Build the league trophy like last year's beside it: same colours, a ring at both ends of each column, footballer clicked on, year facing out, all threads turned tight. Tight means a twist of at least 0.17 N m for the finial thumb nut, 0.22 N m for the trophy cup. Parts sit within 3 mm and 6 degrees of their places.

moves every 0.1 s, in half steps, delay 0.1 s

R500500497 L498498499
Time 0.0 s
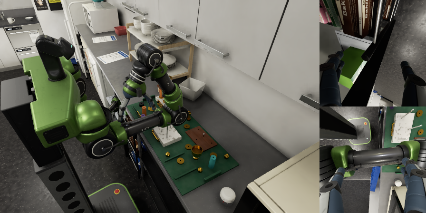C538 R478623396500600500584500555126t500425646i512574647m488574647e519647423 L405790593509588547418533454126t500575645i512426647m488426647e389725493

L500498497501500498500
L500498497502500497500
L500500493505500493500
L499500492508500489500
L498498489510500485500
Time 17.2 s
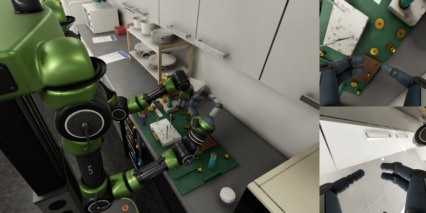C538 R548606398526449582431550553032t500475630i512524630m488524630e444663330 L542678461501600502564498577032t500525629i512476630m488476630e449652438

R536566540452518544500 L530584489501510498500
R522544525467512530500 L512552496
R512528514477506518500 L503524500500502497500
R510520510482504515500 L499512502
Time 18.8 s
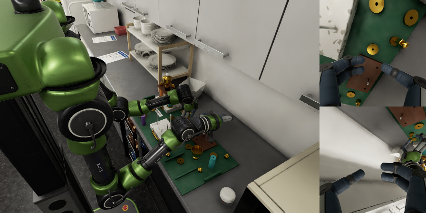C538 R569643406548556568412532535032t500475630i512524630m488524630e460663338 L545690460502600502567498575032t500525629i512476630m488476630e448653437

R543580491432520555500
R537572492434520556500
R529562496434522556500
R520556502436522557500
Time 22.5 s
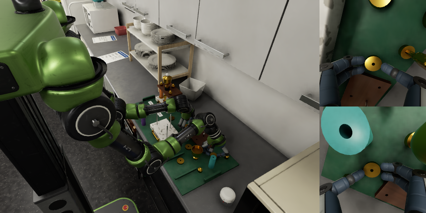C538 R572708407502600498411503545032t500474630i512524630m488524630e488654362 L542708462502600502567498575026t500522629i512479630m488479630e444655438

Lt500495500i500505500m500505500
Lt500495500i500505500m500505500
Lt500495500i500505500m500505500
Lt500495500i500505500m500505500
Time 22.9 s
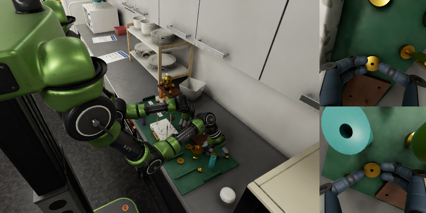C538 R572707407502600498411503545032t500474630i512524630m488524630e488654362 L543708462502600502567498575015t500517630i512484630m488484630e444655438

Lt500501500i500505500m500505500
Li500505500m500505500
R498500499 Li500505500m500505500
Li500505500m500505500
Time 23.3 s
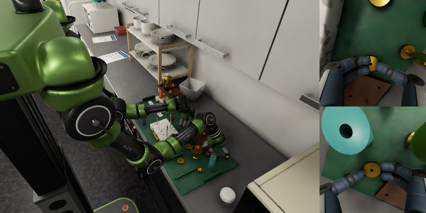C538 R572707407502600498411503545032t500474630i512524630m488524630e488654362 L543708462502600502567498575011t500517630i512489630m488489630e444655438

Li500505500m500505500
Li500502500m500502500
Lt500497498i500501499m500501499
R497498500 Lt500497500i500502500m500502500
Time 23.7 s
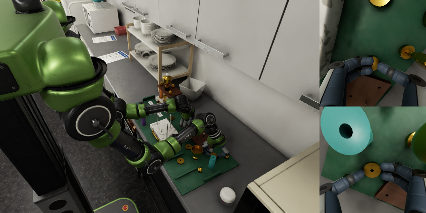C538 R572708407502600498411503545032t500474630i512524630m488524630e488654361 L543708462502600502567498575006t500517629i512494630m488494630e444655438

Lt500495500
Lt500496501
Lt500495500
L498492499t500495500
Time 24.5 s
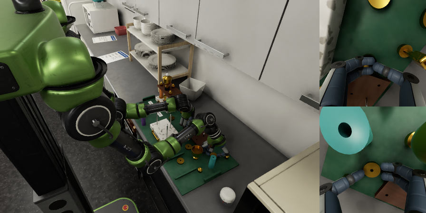C538 R572708407502600498411503545032t500474630i512524630m488524630e488654362 L543704462502600502567498575000t500507629i512496630m488496630e444655438

L480380498t500496497i500504498m500504498
L461374497i500504498m500504498
L437378495500498500500t500498499i500502499m500502499
L413392495t500501500i500501500m500501500
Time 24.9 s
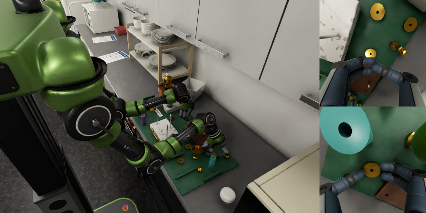C538 R572708407502600498411503545032t500474630i512524630m488524630e488654362 L539685462502600502567497575000t500506628i512498630m488498630e443655438

L393410493t500501500i500500501m500500501
L376432492500498503500t500499500i500500499m500500499
L366450492500496503500i500500499m500500499
L362468492
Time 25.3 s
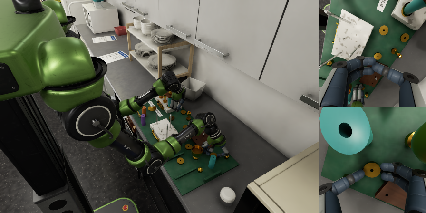C538 R572708407502600498411503545032t500474630i512524630m488524630e488654362 L522670461503600502566497575000t500507629i512497630m488497630e433659437

L364482493
L383494494499498502500i500501500m500501500
L413506495
L446512497
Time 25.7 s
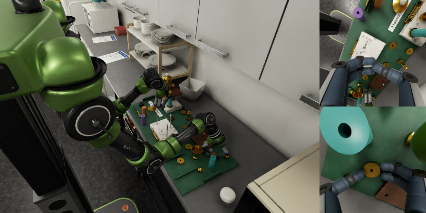C538 R572708407502600498411503545032t500474630i512524630m488524630e488654362 L499667460502600502564497576000t500507629i512497630m488497630e417663435

L474510499502498501500
hold
hold
hold
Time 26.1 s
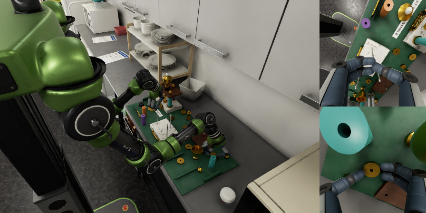C538 R572708407502600498411503545032t500474630i512524630m488524630e488654362 L496668460502600503564497577000t500507629i512497630m488497630e414663434

hold
L497500498
hold
hold
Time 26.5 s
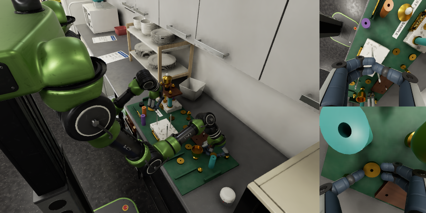C538 R572708407502600498411503545032t500474630i512524630m488524630e488654362 L496668459502600503564497577000t500507629i512497630m488497630e414663434

hold
hold
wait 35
L506492499500502500500t500500499i500500499m500500499
L517484500500504500500t500505500i500494500m500494500
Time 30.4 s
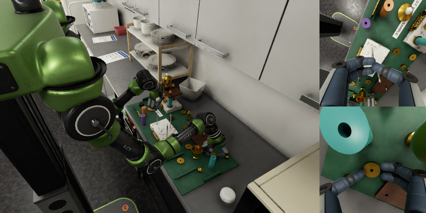C538 R572708407502600498411503545032t500474630i512524630m488524630e488654362 L497668460502600503564497577000t500507629i512497630m488497630e414663434

L542480500500508500500t500513501i500486501m500486501
L569482499500514500500t500517501i500481501m500481501
L593492499499518502500t500514501i500483501m500483501
L610502499498522499500
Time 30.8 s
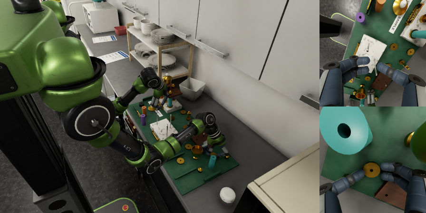C538 R572708407502600498411503545032t500474630i512524630m488524630e488654362 L506666460501600502569497572024t500522630i512480631m488480631e424661436

L618518499498522499500t500504500i500495500m500495500
L615534500498522499500
L608552499500522500500
L598568500500520497500
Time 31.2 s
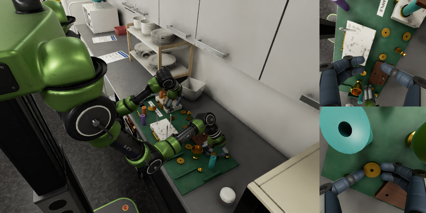C538 R573708407502600498411503545032t500474630i512524630m488524630e488654362 L526671460501600501578499563033t500526630i512476631m488476631e437658437

L583586500500516497500
L567600498500514497500
L547608499
L530608499500506497500
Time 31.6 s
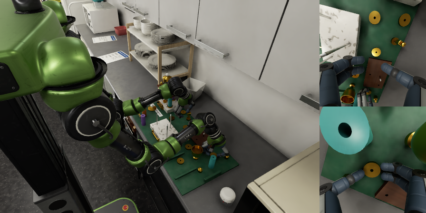C538 R572708407502600498411503545032t500474630i512524630m488524630e488654362 L539686460501600501583499556033t500526630i512475631m488475631e441656438

L516590499500504497500
L506564499
L500534500
L497516500
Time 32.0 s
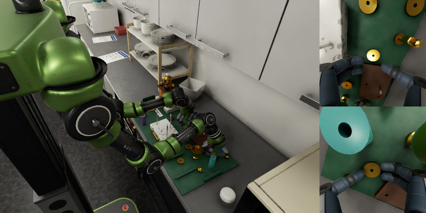C538 R572708407502600498411503545032t500474630i512524630m488524630e488654362 L541699460502600501584498555033t500526630i512475631m488475631e440656438

hold
hold
hold
hold
L497522500503500500500
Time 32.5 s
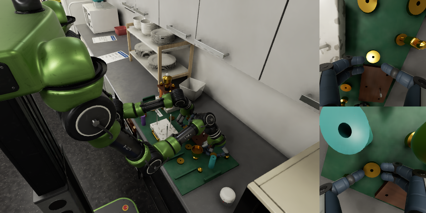C538 R572708407502600498411503545032t500474630i512524630m488524630e488654362 L541699460502600501584498555033t500526630i512475631m488475631e440656438

L499544502
L497550500
L497540500
L497522500
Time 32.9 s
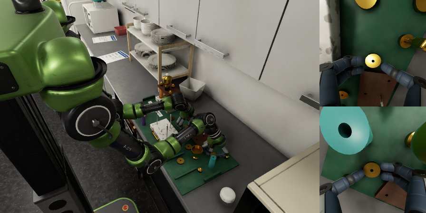C538 R572708407502600498411503545032t500474630i512524630m488524630e488654362 L541707460502600502584497555033t500526630i512475631m488475631e439657438

hold
hold
hold
Lt500495500i500505500m500505500
hold
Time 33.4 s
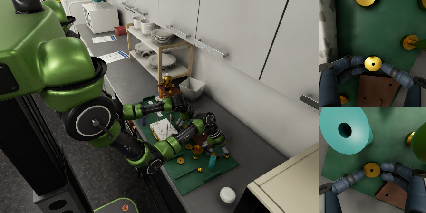C538 R572708407502600498411503545032t500474630i512524630m488524630e488654362 L541708460502600502584497555029t500524630i512477631m488477631e439657438

L498500499t500495500i500505500m500505500
Lt500495500i500505500m500505500
Lt500497500i500505500m500502500
Lt500498499i500501499m500502499
Lt500496497i500503498m500503498
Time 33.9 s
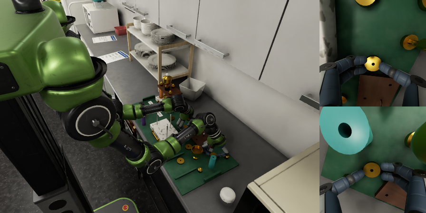C538 R572708407502600498411503545032t500474630i512524630m488524630e488654362 L541708460502600502584497555024t500521630i512480631m488480631e439657438

Lt500494496i500504497m500504497
L497498500
L497486500m500505498
L497470500
L497442498
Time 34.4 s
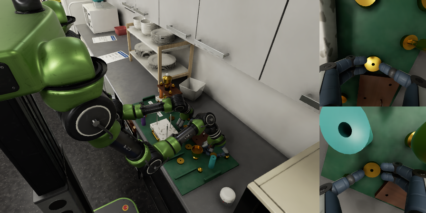C538 R572708407502600498411503545032t500474630i512524630m488524630e488654362 L541706460502600502584497555024t500521630i512480631m488480631e439657438

L494416498500498500500
L487390498500496500500
L474376499500494500500
L455376498500490500500t500493497i500505498
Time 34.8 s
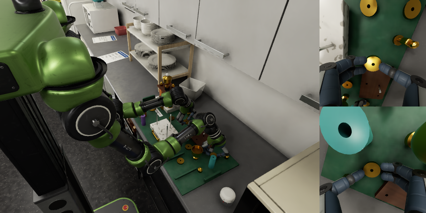C538 R572708407502600498411503545032t500474630i512524630m488524630e488654362 L539688460503600502582497557024t500521630i512480631m488480631e440656438

L431384498500486500500
L406402498500482500500
L387418497500482503500
L375438498500480503500
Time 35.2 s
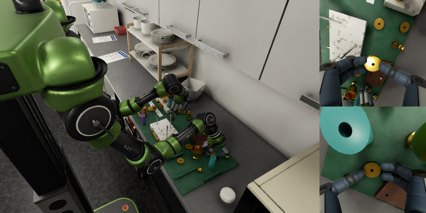C538 R572708407502600498411503545032t500474630i512524630m488524630e488654362 L526673460503600502577496563024t500521630i512480631m488480631e435658437

L367456498500480503500
L366474499499478502500
L372488498499478502500
L399502498500480503500
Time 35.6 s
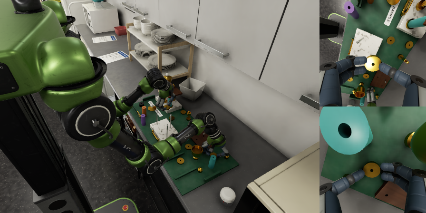C538 R572708407502600498411503545032t500474630i512524630m488524630e488654362 L505667460503600502569497572024t500521630i512480631m488480631e422662435

L431510498500484503500
L464512499
hold
hold
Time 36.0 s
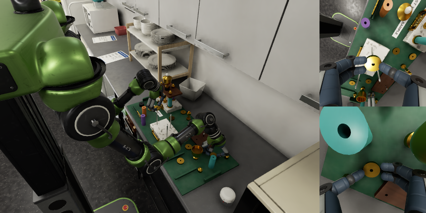C538 R572708407502600498411503545032t500474630i512524630m488524630e488654362 L496668460501600503564497577024t500521630i512480631m488480631e414663434

hold
hold
hold
L497512498
L497526498
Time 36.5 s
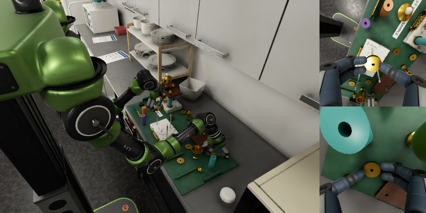C538 R572708407502600498411503545032t500474630i512524630m488524630e488654362 L496669460501600503564497577024t500521630i512480631m488480631e414663434

L497532498
L498530499
L498536499
L498548499
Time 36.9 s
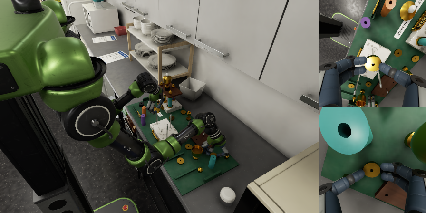C538 R572708407502600498411503545032t500474630i512524630m488524630e488654362 L496674460501600503564497577024t500521630i512480631m488480631e411663434

L497566500
L497576500501500498500
L496580499
L497576498
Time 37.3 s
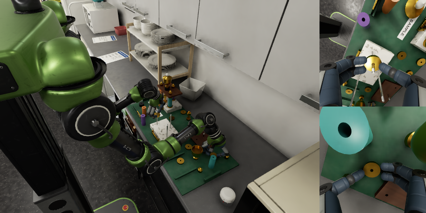C538 R572708407502600498411503545032t500474630i512524630m488524630e488654362 L496685460501600503564497577024t500521630i512480631m488480631e405664433

L498560499
L498540499
L498522499
hold
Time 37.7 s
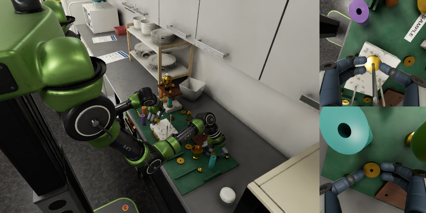C538 R572708407502600498411503545032t500474630i512524630m488524630e488654362 L496694460501600503564497577024t500521630i512480631m488480631e402663433

hold
hold
hold
Rt500505500i500495500m500495500 Lt500497499i500503499m500503499
Lt500501500i500501500m500501500
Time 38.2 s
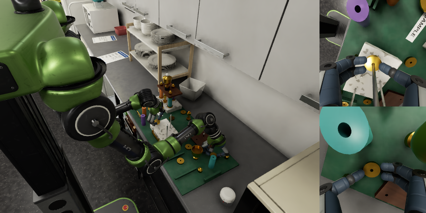C538 R572708407502600498411503545031t500475630i512523630m488523630e488654362 L496695460501600503564497577024t500521630i512480631m488480631e401663433

Rt500505500i500495500m500495500 Lt500502500i500498500m500498500
Rt500505500i500495500m500495500 Lt500503500i500497500m500497500
Rt500505500i500495500m500495500 Lt500506500i500493500m500494500
Rt500505500i500495500m500495500 Lt500506500i500493500m500493500
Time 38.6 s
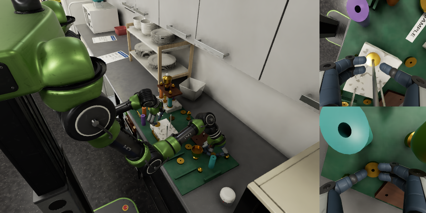C538 R572708407502600498411503545018t500482630i512517631m488517631e488654362 L496695460501600503564497577030t500524630i512478631m488477631e402663433

Rt500505500i500495500m500495500 Lt500505500
Rt500505500i500495500m500495500
Rt500505500i500495500m500495500
Rt500505500i500495500m500495500
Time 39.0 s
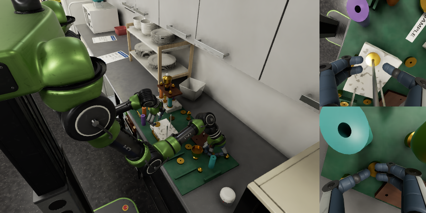C538 R572708407502600498411503545005t500488630i512511631m488511631e488654362 L496695460501600503564497577040t500529630i512472631m488472631e402663433

Rt500505500i500495500m500495500
Rt500505500i500495500m500495500
R498492499t500501500i500499500m500499500 L497494500
R498482499t500503498i500498499m500498499 L495484504500498500500
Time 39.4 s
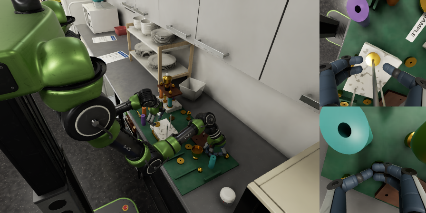C538 R572707407502600498411503545000t500492630i512507631m488507631e488654362 L496695460501600503564497577040t500529630i512472631m488472631e402663433

R493462503500498500500t500505497i500497498m500497498 L484470516500494500500
R487438508500496500500t500506497i500496498m500496498 L466460535500488500500
R472420519500490500500 L446454557498482499500
R453410536500484500500t500501499 L429452575497476500500
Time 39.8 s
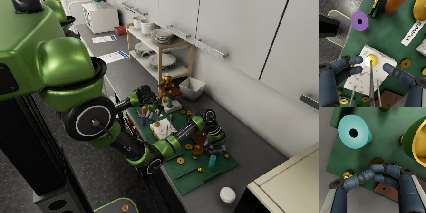C538 R570697409502600498409503542000t500496628i512505629m488505629e488654362 L491689466502600502558497581040t500529630i512472631m488472631e401663432

R436412550500478500500t500499500i500499500m500499500 L418452586497474500500
R424418559500474500500 L414454591499472502500
R415428565500472500500 L412458592499472502500
R411436567500470500500t500501500 L412460595499470502500
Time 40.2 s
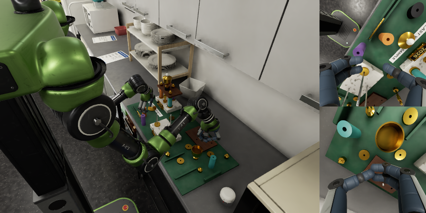C538 R560685418503600499405503530000t500495628i512505630m488505630e483654364 L478682479501600501547499588040t500529630i512472631m488472631e398663430

R409444571499468502500 L413464593499470502500
R408448572499468502500 L417468591500470503500
R407452574499468502500 L426476578500474503500
R404456575502466501500 L444488559502482501500
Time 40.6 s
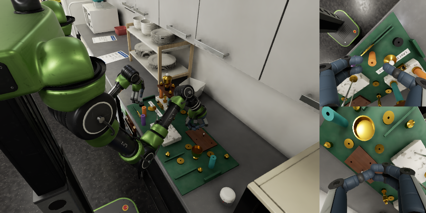C538 R544676430503600498401503513000t500495628i512505630m488505630e479654368 L465677495501600500531500595040t500529630i512472631m488472631e401663430

R404462575502466501500 L463496535500488500500
R401466575502466501500 L481500516
R402470573499466502500
R405474573499466502500 L498498499502500501500
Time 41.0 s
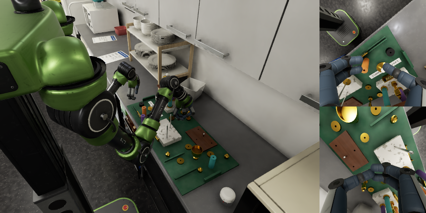C538 R526670445503600499401503490000t500495628i512505630m488505630e474654373 L460676500501600500526500597040t500529630i512472631m488472631e401663430

R419482563500472500500
R438494547502478501500
R461500529
R481500513502494501500
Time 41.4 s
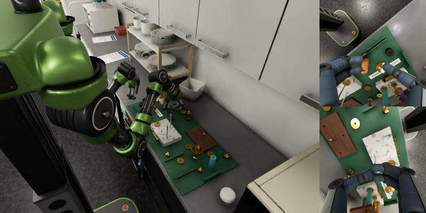C538 R517669452503600499402503479000t500495628i512505630m488505630e471652377 L460676500500600500526500596040t500529630i512472631m488472631e401663430

hold
hold
hold
hold
hold
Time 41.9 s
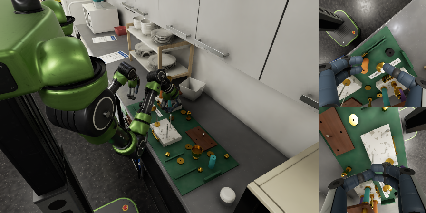C538 R516669453503600500402503478000t500495628i512505630m488505630e471652377 L460676500500600500526500596040t500529630i512472631m488472631e401663430

R499500494
R500500493 L501500496
hold
hold
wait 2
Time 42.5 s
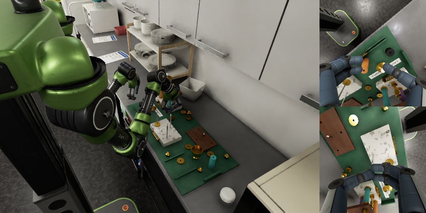C538 R516669453503600500402503478000t500495628i512505630m488505630e471653377 L460676499500600500526500596040t500529630i512472631m488472631e401663430

R499498502505504503500t500499500i500501500m500501500 L501490496500496500500
R500496507514512508500t500491501i500509501m500509501 L503484492500492500500
R503498517529526515500t500484501i500517501m500517501 L515486486500482500500
R508502527540538523500t500481501i500518501m500518501 L529494476500472500500
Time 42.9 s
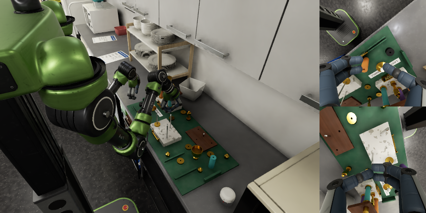C538 R516669455499600506401500484007t500488629i512512631m488512631e471653376 L461675499500600500522500598040t500529630i512472631m488472631e402663431

R512504535552550531500i500513500m500513500 L544508465500462500500
R519502540559560538500t500493500 L555520456500456500500
R524496539561568542500 L558530455500454500500
R531492536558572546500 L553536459500456500500
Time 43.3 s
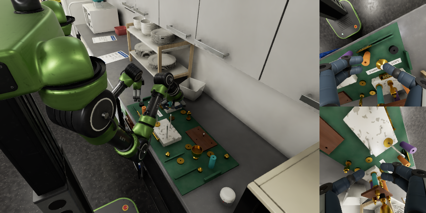C538 R519669463486589543404477517033t500474630i512524631m488524631e474653373 L471679492500600500496500600040t500529630i512472631m488472631e406663434

R540486530554574548500 L538534470500464500500
R546484525553574549500 L521528480500476500500
R555484516548576550500 L508518489500486500500
R559484510544576553500
